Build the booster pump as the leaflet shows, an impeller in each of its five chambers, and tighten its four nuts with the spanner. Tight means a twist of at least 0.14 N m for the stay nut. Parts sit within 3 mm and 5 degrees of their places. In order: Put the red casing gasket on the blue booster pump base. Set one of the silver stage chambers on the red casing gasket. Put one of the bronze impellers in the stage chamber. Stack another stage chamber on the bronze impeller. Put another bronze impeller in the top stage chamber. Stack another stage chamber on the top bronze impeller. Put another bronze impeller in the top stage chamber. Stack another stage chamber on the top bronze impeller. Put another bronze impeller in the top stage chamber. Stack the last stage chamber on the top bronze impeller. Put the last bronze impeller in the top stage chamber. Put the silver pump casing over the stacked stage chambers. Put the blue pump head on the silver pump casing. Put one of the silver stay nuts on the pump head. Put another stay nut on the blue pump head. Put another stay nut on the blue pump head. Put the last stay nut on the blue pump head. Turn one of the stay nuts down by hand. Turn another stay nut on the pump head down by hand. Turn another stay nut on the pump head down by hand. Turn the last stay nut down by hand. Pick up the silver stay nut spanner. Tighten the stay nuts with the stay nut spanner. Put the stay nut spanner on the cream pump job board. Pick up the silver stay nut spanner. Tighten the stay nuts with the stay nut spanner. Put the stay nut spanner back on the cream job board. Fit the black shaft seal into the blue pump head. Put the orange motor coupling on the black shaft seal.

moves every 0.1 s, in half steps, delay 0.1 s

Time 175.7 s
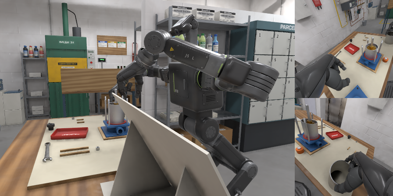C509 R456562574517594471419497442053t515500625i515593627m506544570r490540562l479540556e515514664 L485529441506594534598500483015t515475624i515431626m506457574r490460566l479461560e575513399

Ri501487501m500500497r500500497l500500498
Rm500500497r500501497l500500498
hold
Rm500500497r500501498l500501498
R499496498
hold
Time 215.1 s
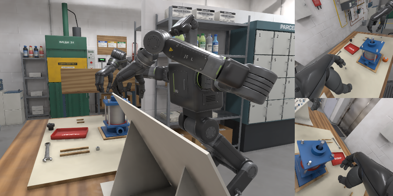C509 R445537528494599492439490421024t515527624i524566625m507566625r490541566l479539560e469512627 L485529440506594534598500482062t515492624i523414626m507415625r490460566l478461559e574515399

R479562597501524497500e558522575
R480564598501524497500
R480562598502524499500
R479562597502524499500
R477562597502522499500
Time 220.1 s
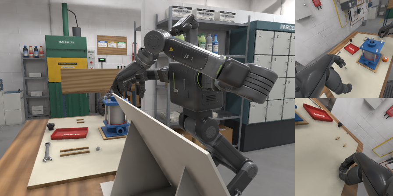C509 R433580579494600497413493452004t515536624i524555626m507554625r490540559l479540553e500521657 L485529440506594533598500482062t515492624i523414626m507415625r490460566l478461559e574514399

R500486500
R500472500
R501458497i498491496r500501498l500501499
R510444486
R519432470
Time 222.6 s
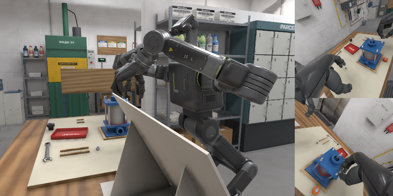C509 R470533514494600497413493450004t515536624i524555626m506554625r490542556l478541551e460500598 L485529440506594533598500482062t515492624i523414626m507415625r490460566l478461559e574515399

hold
hold
hold
R501498508
hold
hold
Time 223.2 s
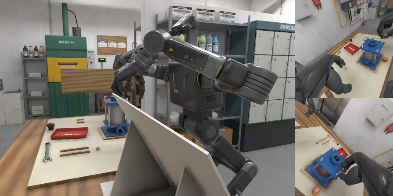C509 R470533514494600497413493450004t515536624i524555626m506554625r490542556l478541551e460501598 L485529440506594534598500482062t515492624i523414626m507415625r490460566l478461559e574515399

hold
R501502502498502501500
R501504502496506501500
R503506501494514502500
R503506501495518504500
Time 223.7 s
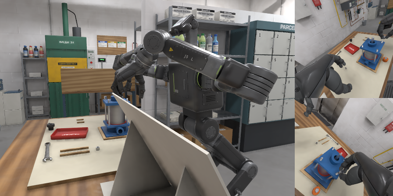C509 R470534514493600495412492453004t515536624i524555626m506554625r490542556l478541551e460501598 L485529440506594534598500482062t515492624i523414626m507415625r490460566l478461559e574515399

R502510499495516504500e500492483
R500514500497512503500e501488491
R501518502e503488497
R501520504e503492501
R501516504e502498499
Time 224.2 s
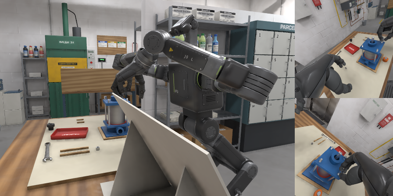C509 R470537513490599493408488462004t515536624i524555626m506554625r490542556l478541551e460499595 L485529440506594534598500482062t515492624i523414626m507415625r490460566l478461559e574515399

R501514504e500504500
R501508502500502500500
hold
hold
hold
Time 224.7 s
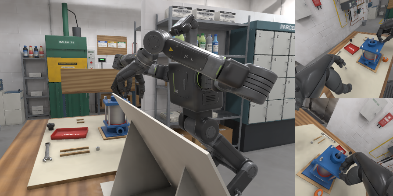C509 R470540513490599494408489463004t515536624i524555626m506554625r490542556l478541551e460499595 L485529440506594534598500482062t515492624i523414626m507415625r490460566l478461559e574515399

hold
Rt501511497i499494498m500495498r500501500l500501500
Rt500502500i500499500m500499500r500501500l500501500
Rt500499500i500501500m500501500r500499500l500499500
Rt500499500i499502500m500502500r500499500l500499500
Rt500498499i499502499m500502499
Rt500498500i500503500m500503500
Rt500494500i500507500m500508500r500499502l501500501
Rt500496500i500507500m500508500r500499504l501499505
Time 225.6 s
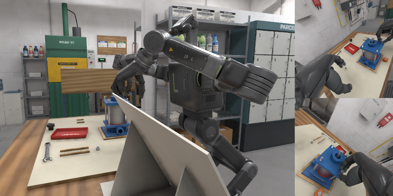C509 R470540513490599494408489463011t515533624i524559626m506558625r490542556l478541551e460499595 L485529440506594534598500482062t515492624i523414626m507415625r490460566l478461559e574515399

Rt500498500i500504500m500505500
R501498504m500501500r500500506
Ri500499500l500500502
Rm500499500r500500504l500500502
hold
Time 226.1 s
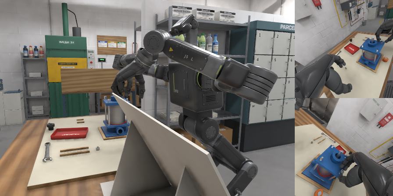C509 R470540513490599494408489463019t515530624i524564626m506564625r490541564l478540556e460499595 L485529440506594534598500482062t515492624i523414626m507415625r490460566l478461559e574515399

Rr500500502l500500502
hold
Lt500498500i500501500m500502500
R501490504l501500501 L493500505t500492500i500507500m500507500
R501476504 L483504506498502501500t500487500i500512500m500512500
R499454504497496499500 L467520508495506504500t500488500i500511500m500512500
R495434510495494498500 L455538510489510506500t500490500i500512500m500512500
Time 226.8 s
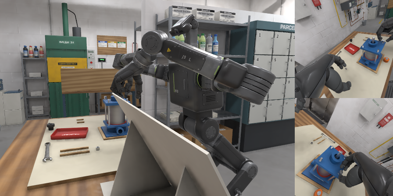C509 R470537513490599494408489463019t515530624i524564626m506563625r490541566l479539559e460499595 L483530440506594533598500482045t515483624i523423626m507423625r490460566l478461559e573515399

R480432535494486494500 L445558513486514507500t500492500i500506500m500505500
R463442564490480491500 L440574515482518509500t500498500i500506500m500505500
R448466586487474488500 L440582517479522512500t500497500
R441486597486470484500 L442586516477524512500t500498499i500503499m500503499
R441504597486468484500e567558642 L445588513479522514500t501500500i500501500m500501500
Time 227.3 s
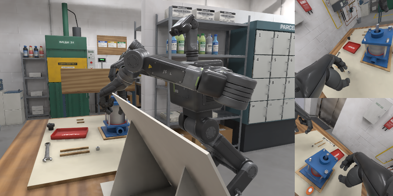C509 R463525525499599486414492450019t515530624i524564626m506563625r490541566l479539559e465500615 L469547442503598519594503467027t515475624i523433626m507433625r490460566l478461559e562519400

R442512595488468483500e571554621 L445588511481520513500t500498500i500502500m500501500
R442514593488470483500e568546597 L450580509484518514500t501492498i500505499m500504499r500499498l500499498e462526513
R442514593490470482500e560538572 L454568508487516511500t500500501i501500500m499500500r500499500l501500500
R444510588490474484500 L463546505491510510500t500501500i500498500m500499500r500500501
R453510578493478487500 L477536506493506505500l500500501
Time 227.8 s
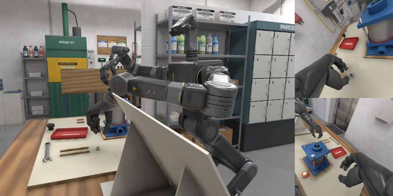C509 R449528548519596478429498430019t515530624i524564626m506563625r490541566l479539559e480513642 L455566444496600505587506452020t515470624i524436625m506435625r490459565l479461559e552526403

R466506559497484492500 L488516502t500501500
R478502540499490496500
R488498521 L502498499501500502500
hold
hold
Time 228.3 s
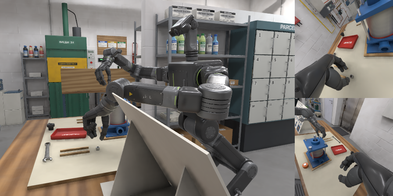C509 R442529559526594478436499424019t515530624i524564626m506563625r490541566l479539559e485516647 L453570445494600503586507450024t515473624i523434625m506434625r490460566l478461559e549528405

hold
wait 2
R503498497 L502498499
L501498497
R503498497
L502498499
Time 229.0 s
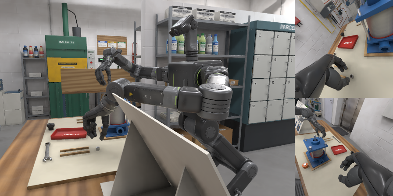C509 R442529559526594478436500424019t515530624i524564626m506563625r490541566l479539559e485516647 L453569444494600503587507450024t515473624i523434625m506434625r490460566l478461559e549528405

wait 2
L503506501500498500500
L503516501
L503530501500496500500
L503536501500496500500
L503536501
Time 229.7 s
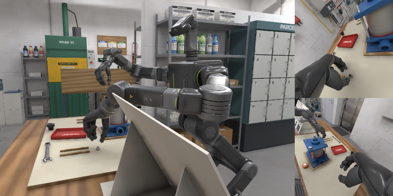C509 R442529559526594478436500424019t515530624i524564626m506563625r490541566l479539559e485516647 L453573445494600503587507452024t515473624i523434625m506434625r490460566l478461559e549530405

L503532501
L502524499
L502518499
L502508499
hold
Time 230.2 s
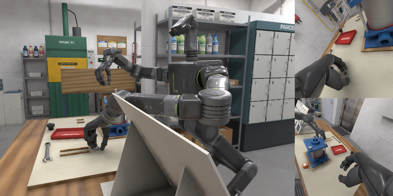C509 R442529559526594478435500424019t515530624i524564626m506563625r490541566l479539559e485516647 L453580445494600503588507453024t515473624i523434625m506434625r490460566l478461559e550533405

hold
Lt500496500i500504500m500504500
hold
Lt500496500i500504500m500504500
Lt500496500i500505500m500504500
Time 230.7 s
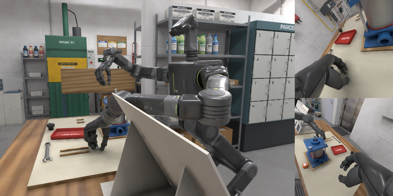C509 R442529559526594478435500424019t515530624i524564626m506563625r490541566l479539559e485516647 L453580445494600503588507453018t515471624i523437625m506437625r490460566l478461559e550533405

Lt500496500m500504500
Lt500495500i500505500m500504500
Lt500495500i500505500m500505500
Lt500495500i500505500m500504500
Lt500499500i500506500m500505500
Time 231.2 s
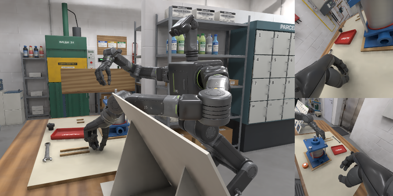C509 R442529559526594478435500424019t515530624i524564626m506563625r490541566l479539559e485516647 L453580445494600503588507453009t515467625i524443626m507443625r490460566l478461559e550533405

R502498499 Lt500494498i500502499m500501499r500500499
Lt501487496i499504498m499504498r500500497l501500498
Lt502480493i498505497m499506496
Li498507497r500500497l501500497
Li498509496m500508496r500500497
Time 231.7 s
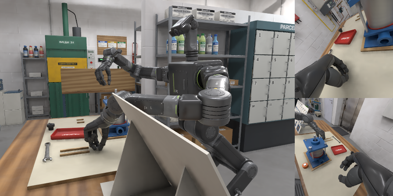C509 R442529558526594478435500424019t515530624i524564626m506563625r490541566l479539559e485516647 L453581445494600503588507453004t515463624i524444626m506444625r490460564l479461558e550533405

Lr500500497l501500498
Li498509497r500500497l500500498
Lr500500497l500500498
L502498499
L502492499r500499497l500499498
